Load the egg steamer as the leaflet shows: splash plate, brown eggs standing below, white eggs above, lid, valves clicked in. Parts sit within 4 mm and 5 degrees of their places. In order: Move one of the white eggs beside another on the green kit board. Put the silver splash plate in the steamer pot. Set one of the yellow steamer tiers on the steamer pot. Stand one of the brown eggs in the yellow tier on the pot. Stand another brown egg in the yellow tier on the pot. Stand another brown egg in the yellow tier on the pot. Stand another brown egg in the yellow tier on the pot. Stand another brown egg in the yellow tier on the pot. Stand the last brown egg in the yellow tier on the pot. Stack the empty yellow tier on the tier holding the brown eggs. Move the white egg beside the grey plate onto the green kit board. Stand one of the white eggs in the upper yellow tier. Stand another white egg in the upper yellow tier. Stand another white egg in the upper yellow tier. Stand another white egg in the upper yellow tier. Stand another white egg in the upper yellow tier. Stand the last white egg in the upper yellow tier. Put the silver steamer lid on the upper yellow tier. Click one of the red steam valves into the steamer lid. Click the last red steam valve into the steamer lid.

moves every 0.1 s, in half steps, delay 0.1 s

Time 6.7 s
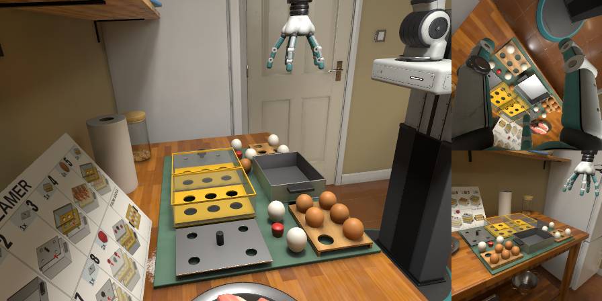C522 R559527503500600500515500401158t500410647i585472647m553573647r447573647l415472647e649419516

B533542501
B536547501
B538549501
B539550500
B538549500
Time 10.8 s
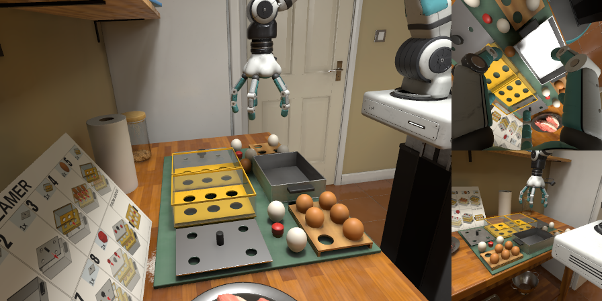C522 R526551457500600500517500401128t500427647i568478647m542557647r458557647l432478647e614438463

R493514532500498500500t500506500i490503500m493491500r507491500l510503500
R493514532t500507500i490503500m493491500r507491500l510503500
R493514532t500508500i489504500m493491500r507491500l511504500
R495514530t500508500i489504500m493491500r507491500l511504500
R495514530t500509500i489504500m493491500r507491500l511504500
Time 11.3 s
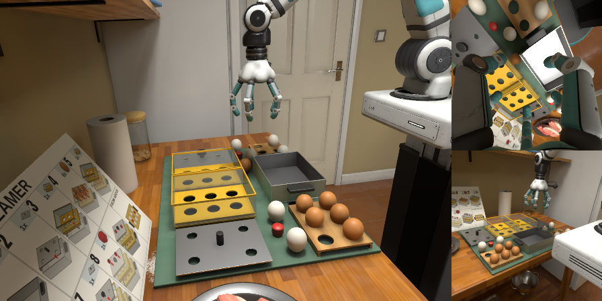C522 R523556465501600500518500402098t500437647i552483647m532544647r468544647l448483647e610440465

R493514530500498502500t500509500i489503500m493491500r507491500l511503500
R493516532t500509500i489503500m493490500r507490500l511503500
R493514532t500509500i489504500m493490500r507490500l511504500
R493514532t500510500i489504500m493490500r507490500l511504500
R493514532500498500500t500511500i494502500m497495500r503495500l506502500
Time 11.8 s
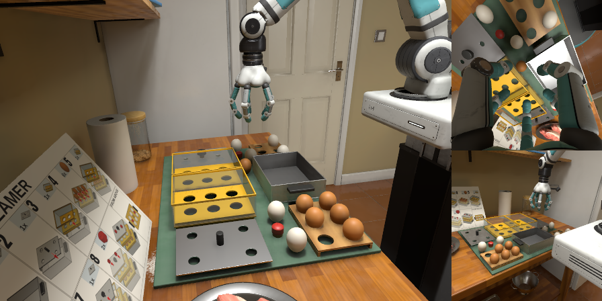C522 R521560473500600500519500402066t500451647i537488647m522530647r478530647l463488647e606441467

R493514530t500511499i494502499m497495499r503495499l506502499
R493514530t500511499i496501499l504501499
R495516530t500506500
R495514532t500505500m499499500r501499500
R493514532502498500500t500502500i500500501l500500501
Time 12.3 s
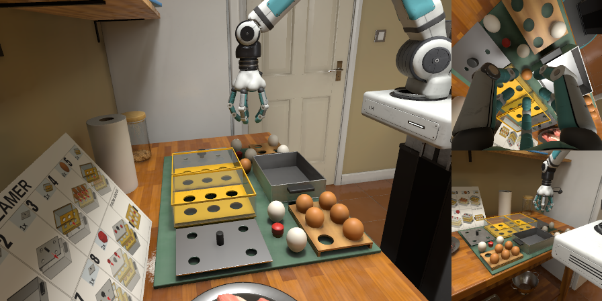C522 R519565481500600499519499402050t500465647i531490646m519526646r481526646l469490646e601444470

R493514532t500507498i490503497m494492497r506492497l510503497
R493514530t500501500i499500500m499500500r501500500l501500500
R493514530t500503499i495502498m497496498r503496498l505502498
R493514530t500499501i504499501m503504501r497504501l496499501
R493514530500498500500i503499501m502503501r498503501l497499501
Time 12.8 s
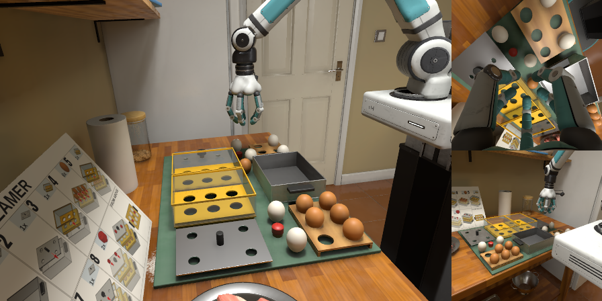C522 R516569490500600500520500402041t500469646i527491645m516522645r484522645l473491645e597446473

R493514530
R493514532
R495516530
R495514530500498502500
R493514530
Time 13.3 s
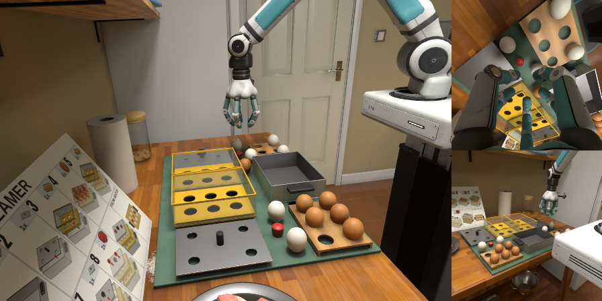C522 R514574498500600500522500402047t500468647i529490646m518525646r482525646l471490646e593450477

R493514530
R493514530
R493514530
R493514530
R493516530500498500500
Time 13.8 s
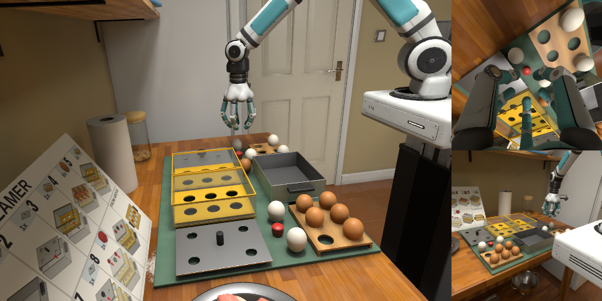C522 R512578506500600500522500402047t500468647i529490646m518525646r482525646l470490646e589454482

R493514530
R495514530
R493514530
R494518526
R496524520
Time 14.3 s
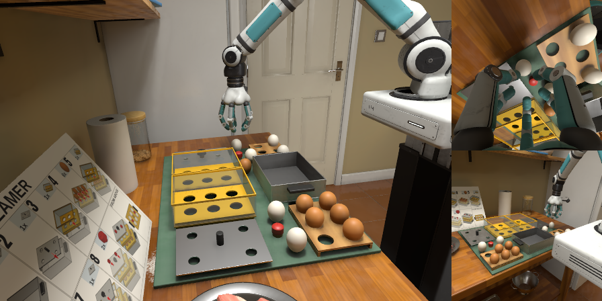C522 R509583514500600500523499403047t500468647i529490646m518525646r482525646l470490646e585458486

R499528514500498500500
R501520506
R502510500
hold
hold
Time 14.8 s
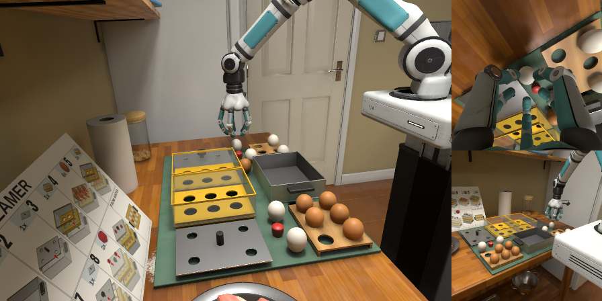C522 R509588516500600499524499403047t500468647i529490646m518525646r482525646l470490646e582461488

R502498500
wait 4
R504496500
hold
hold
hold
R500510498502500500500
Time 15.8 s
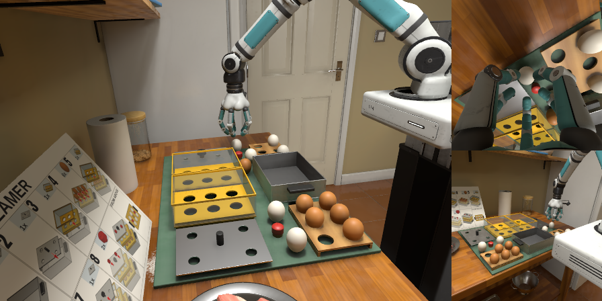C522 R509588516500600500524499403047t500468647i529490646m518525646r482525646l470490646e583461488

R500524496
R502536496
R502540498
R502534500
R502526500
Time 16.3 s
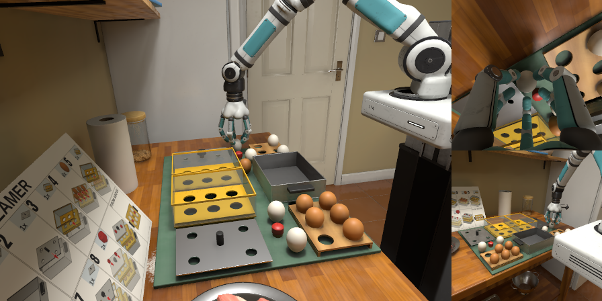C522 R509597515501600500524500403047t500468647i530490646m518525646r482525646l470490646e579465489

R502512500
hold
hold
Rt500502500i499500500m500499500r500499500l501500500
Rt500505500i496502500m498496500r502496500l504502500
Rt500508500i492503500m495493500r505493500l508503500
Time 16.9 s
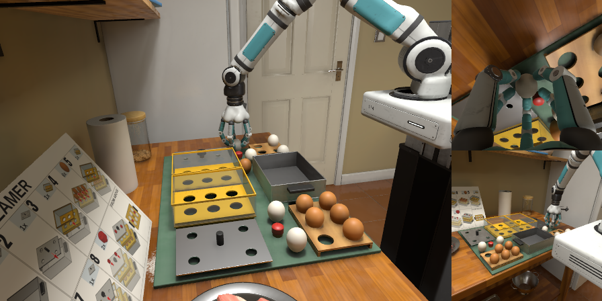C522 R509599516500600500524500403044t500470647i529491646m518524646r482524646l471491646e578466489

Rt500510500i490503500m494492500r506492500l510503500
Rt500511500i489503500m493491500r507491500
Rt500502498i496501497m497496497r502497497l504501497
Rt500506496i491503494m494491494r506492494l510503494
Rt500510493i485505490m491486490r509487490l516505491
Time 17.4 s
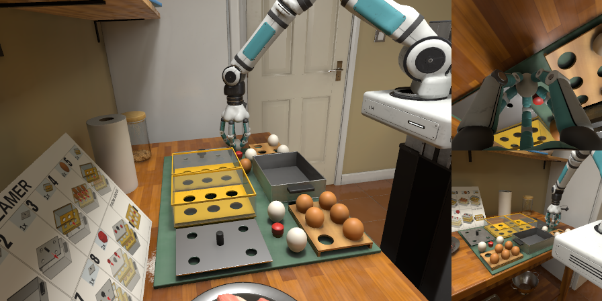C522 R509599516500600500524500403036t500474647i524492647m515521647r485521647l475492647e578466489

Rm491487492r509488492l515505492
Ri486505493
hold
hold
hold
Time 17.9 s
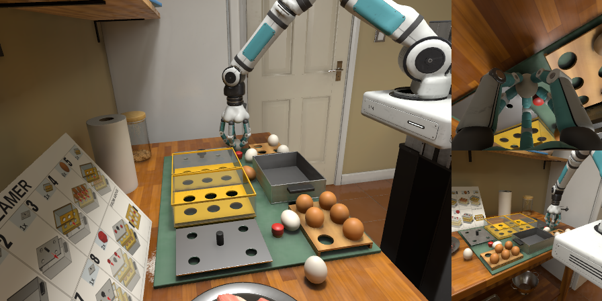C522 R509599516500600500524500403034t500475646i524492646m515520646r485520646l476492646e578466489

R502486500
R504470500
R518458502
R536456505
R559462509
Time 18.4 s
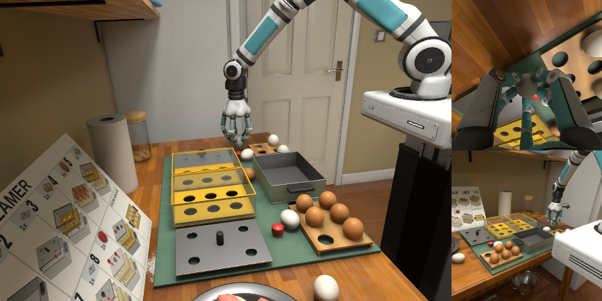C522 R513591516500600500524500403034t500475646i524492646m515520646r485520646l476492646e583460488

R577472513
R579484513
R567496510
R540510505
R516520501
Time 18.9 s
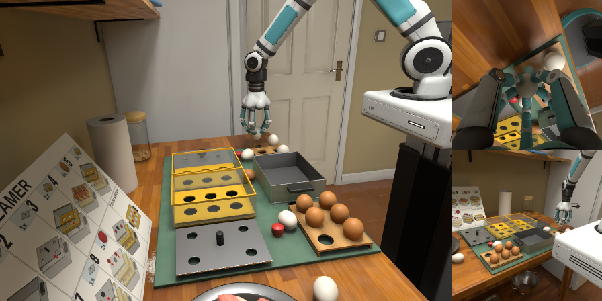C522 R530589519500600500524500403034t500475646i524492646m515520646r485520646l476492646e593452488

R506516501
R502508500
hold
hold
hold
R500506498500496500500
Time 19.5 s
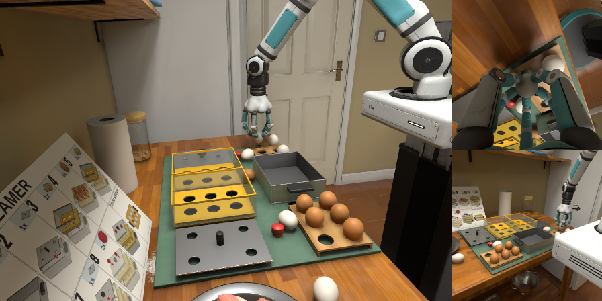C522 R530591519500600500524500403034t500475646i524492646m515520646r485520646l476492646e592453489

R500514498500492498500
R500520498500492498500
R502522498500492500500
R502518498
R502516498502498500500t500508496i490505495m494490494r506491495l511503495
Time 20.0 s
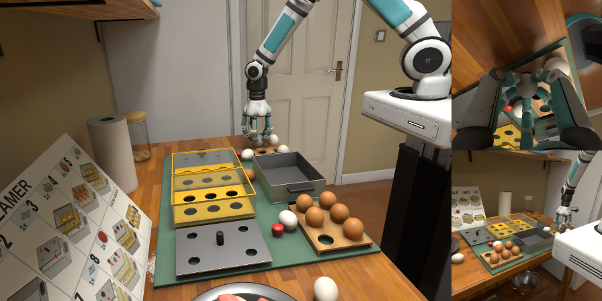C522 R530596519501600500530500405034t500475646i524492646m515520646r485520646l476492646e589456490

R502508500t500503499i496502499m498497499r502497499l504501499
R502500500500500500500t500499500i501500500m500501500r500501500l499500500
hold
Rt500499500m501500500r500501500
Rt500499500i501499500m501500500r500501500l499500500
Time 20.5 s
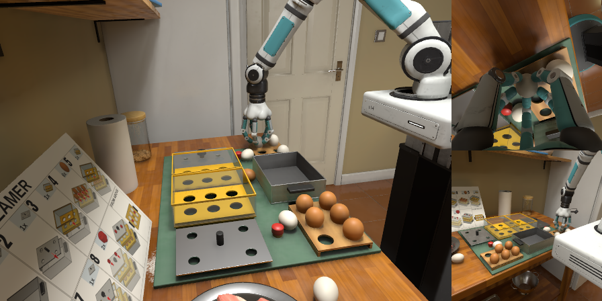C522 R530598519501600501531500405039t500473647i526491647m516522647r484522647l474492647e588457490

Rt500497500i503499500m502502500r498502500l497499500
Rt500496500i504499500m502503500r498503500l496499500
Rt500497500i503499500
Rr499501500l499500500
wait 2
R502482498
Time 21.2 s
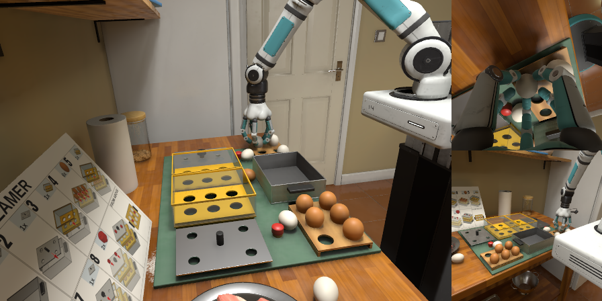C522 R530598519501600501531500405045t500469647i529490647m518525647r482524647l471491647e588457490

R501464494t500502500i498501500m499498500r501499500l502500500
R494454475t500506500i495502500m497495500r503496500l505501500
R490452451
R484454428t500503499i496501499m497497499r502497499l504501499
R479458414t500506497i491503496m494492496r506493496l509503496
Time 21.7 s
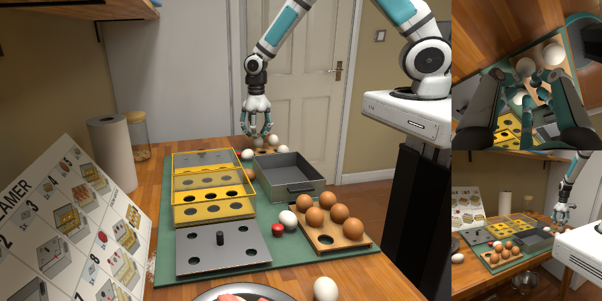C522 R527586506501600501531501405035t500475646i524492646m515521647r485521646l476492646e593451483

R478468406t500501500i499500500m499499500r501499500l501500500
R478476404t500499501l499500501
R476484404
R476490402
R476496402m501501500
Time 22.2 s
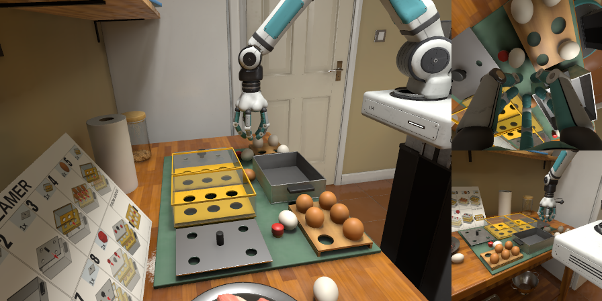C522 R521581481501600502530501405033t500475647i524492646m514519647r486520646l476492646e593448471

R476498402498500502500
R476500402
R478500402
R476498402
R476498402
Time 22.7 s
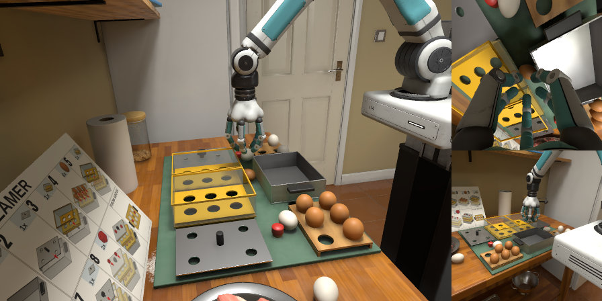C522 R513581453501600501530501405034t500475647i524492647m515520647r486520646l476492646e589451460

R476498404
R476498404
R476498404
R476498404
R476498404498500502500
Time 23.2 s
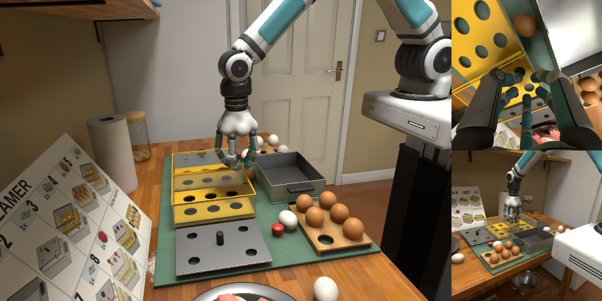C522 R506581426501600501530501405034t500475647i524492647m515520647r486520646l476492646e584457448

R476498404
R476500404
R478504404
R478508404
R476512406
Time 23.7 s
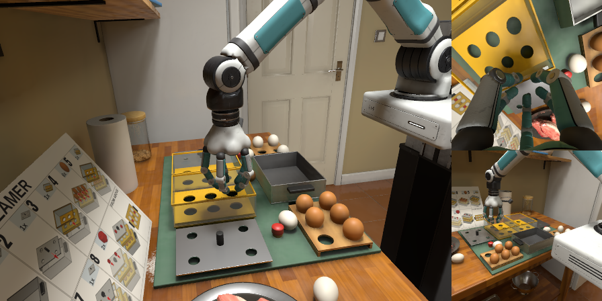C522 R499582398501600501530501405034t500475647i524492647m515520647r486520646l476492646e579468435

R478516410
R481520422
R488526449
R496528476
R500518496
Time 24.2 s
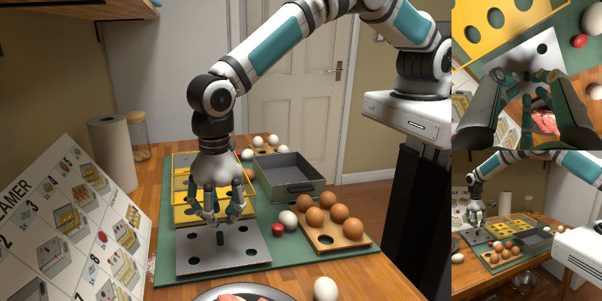C522 R495589380501600501530501405034t500475647i524492647m515520647r486520646l476492646e574481425

R502508502
hold
hold
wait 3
R500496504
hold
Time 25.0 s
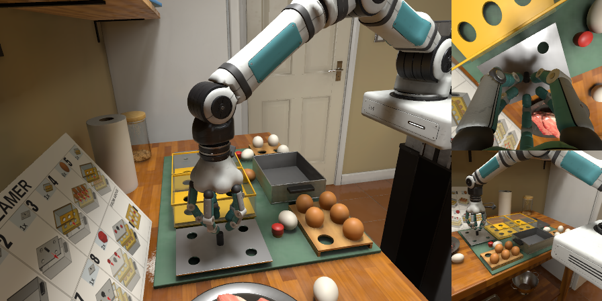C522 R495591380500600501530500405034t500475647i524492647m515520647r486520646l476492646e574482425

R502498504
hold
hold
R502508502498500500500
R502520500
R502534502498502502500
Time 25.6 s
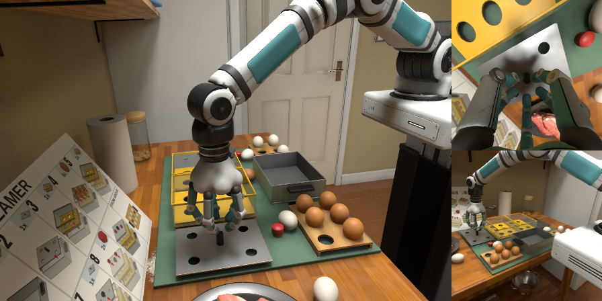C522 R494594380500600500530500405034t500475647i524492647m515520647r486520646l476492646e573483425

R502538502
R502532502
R502524502
R502512502
hold
